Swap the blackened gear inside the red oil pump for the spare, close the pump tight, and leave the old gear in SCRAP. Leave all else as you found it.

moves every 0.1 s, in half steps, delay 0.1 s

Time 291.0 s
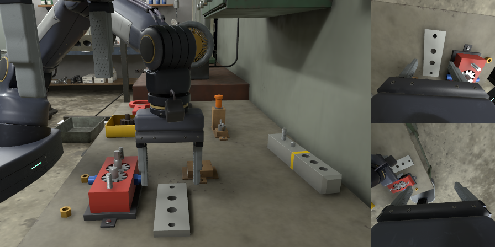C517 R471514327500600500474500403110e394455344 L493569373499600500400500496080e448483431

L498524501
hold
hold
hold
hold
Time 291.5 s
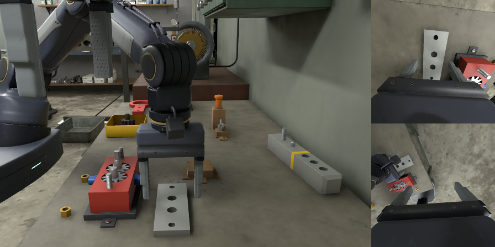C517 R471514327500600500474500403110e394455344 L493573373500600500400500496080e449484430

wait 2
L498512504500502500490
L498526504
L498534504
L498528501
L498516501
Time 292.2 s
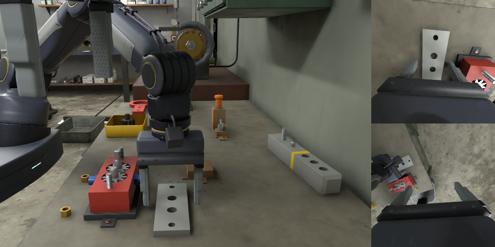C517 R471514327500600500474500403110e394455344 L493578373500600500400500497076e450486430

hold
hold
L498498501500500500460
L498498501500500500460
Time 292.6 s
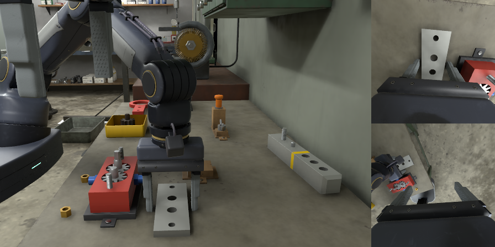C517 R471514327500600500474500403110e394455344 L493579373500600500400500497063e450487430

L498498501500500500460
L498498501500500500490
L498498501500500500490
L498498501500500500490
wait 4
L498480501
L497458502
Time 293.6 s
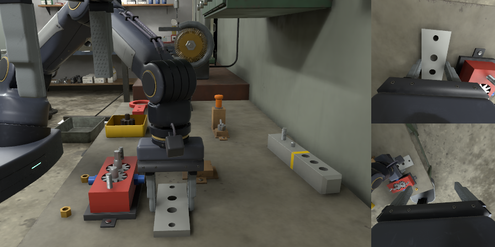C517 R471514327500600500474500403110e394455344 L493578373500600501400500497058e450487430

L495426503
L490402507
L475390513
L453400523
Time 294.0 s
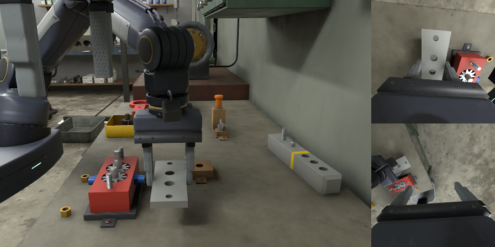C517 R471514327500600500474500403110e394455344 L491561374500600500400500497058e446478434

L422434539
L402470548
L399496550
L416504543
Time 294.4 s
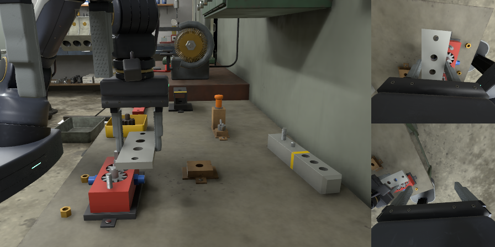C517 R471514327500600500474500403110e394455344 L473553383500600500400500497058e436463444

L444512529
L467516515
L487510506
hold
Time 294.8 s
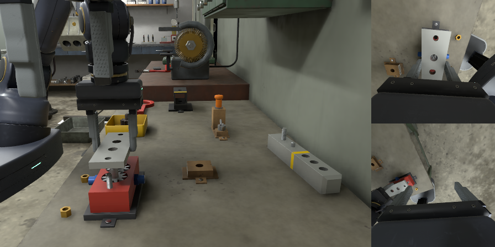C517 R471514327500600500474500403110e395455344 L465556386500600501400500497058e433460447

hold
hold
L498498501
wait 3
L498508501
L498518501
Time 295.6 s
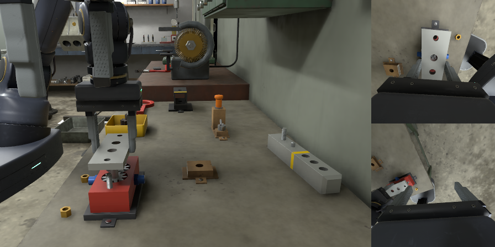C517 R471514327500600500474500403110e394455344 L465557386500600500400500497058e433461447

L499524503
L499522503
L499524503
L498524501
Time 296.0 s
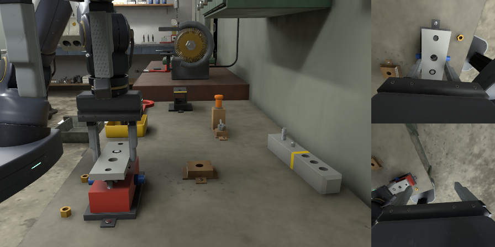C517 R471514327500600500474500403110e394455344 L466562386500600501400500497058e435462445

L498522501
L498520501
hold
L498502501
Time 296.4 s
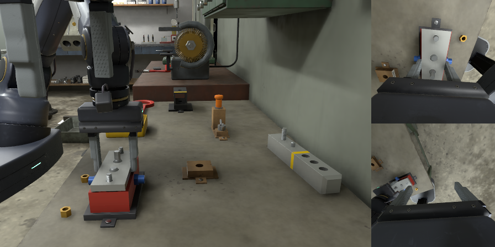C517 R471514327500600500474500403110e394455344 L466566386500600501400500497058e436464444

hold
hold
L498500501497500499515
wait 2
L498500501500500500500
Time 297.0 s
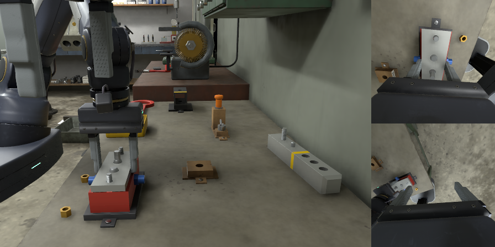C517 R471514327500600500474500403110e394455344 L466566386500600500400500497058e436464444

hold
hold
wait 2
L498484501
L498466501500496500462
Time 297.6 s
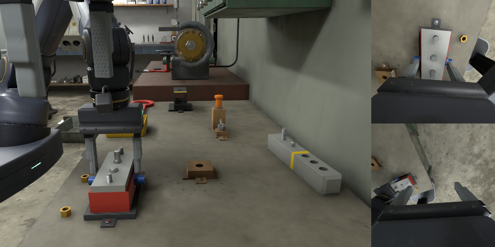C517 R471514327500600500474500403110e394455344 L466566386500600500400500497073e436463444

L491454494499476498500
L478454486500452500500
L458466468500428500500
L444482454500412500500
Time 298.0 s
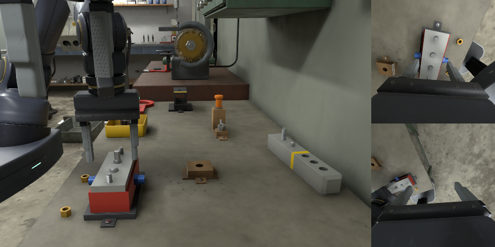C517 R471514327500600500474500403110e394455344 L463558384500600500403500475057e430460444

L433496444500404500500
L434506446500402500500e444496439
L446530457500404500500
L458552468500406500500
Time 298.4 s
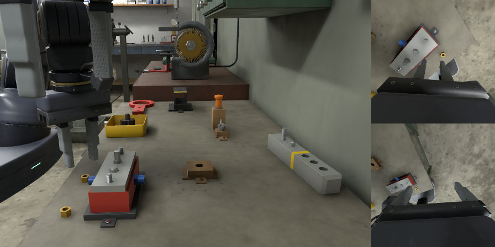C517 R471514327500600500474500403110e395455344 L449559372500600500447500415035e419459432

L477562484500416500500
L488558494500432500500
L496546501499456498500
L497530502499478498500
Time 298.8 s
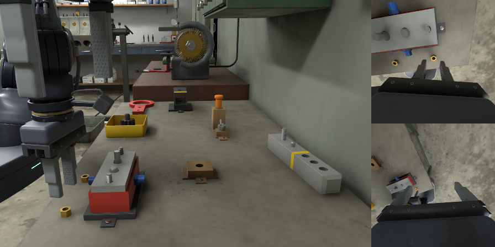C517 R471514327500600500474500403110e395455344 L446571370500600500493500400035e416463423

L497516502
L498506501498498501500
hold
L499498503500500500500
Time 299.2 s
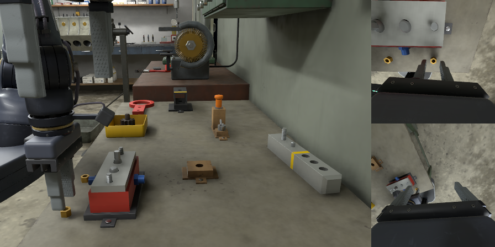C517 R471514327500600500474500403110e395455344 L446573370500600500497500400035e416464422

hold
hold
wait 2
L500510500500502500494
L499522498
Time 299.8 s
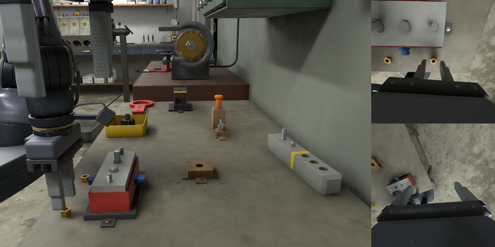C517 R471514327500600500474500403110e395455344 L446573370500600500496500400035e416464421

L498528501
L497524502
L499514503
hold
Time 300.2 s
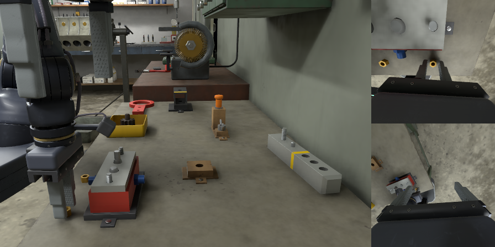C517 R471514327500600500474500403110e395455344 L445579370500600500496500400029e417466419

hold
L498498501500500500472
hold
hold
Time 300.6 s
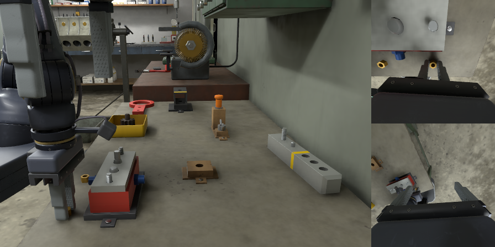C517 R471514327500600500474500403110e395455344 L446579369500600500496500400016e417466419

hold
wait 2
L499482503500494500500
L499464503500482500500
L501440502499456498500
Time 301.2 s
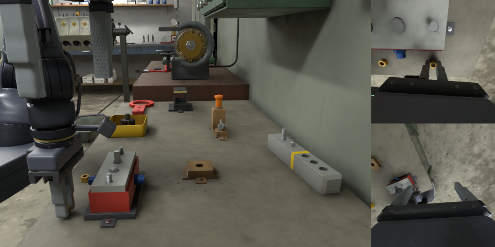C517 R471514327500600500474500403110e395455344 L446575370500600500504500400016e416465420

L504424502499430498500
L514410503500412500500
L529414504500404500500
L554432504500400500500
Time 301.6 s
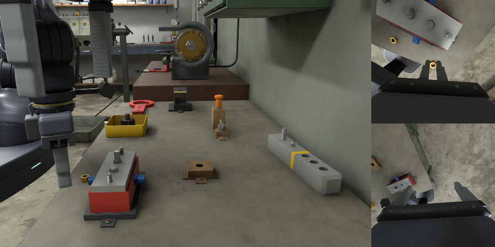C517 R471514327500600500474500403110e395455344 L449559370500600500555500417016e408460423

L571462505500404500500
L577490506500412500500
L567506505500428500500
L542516505499454498500
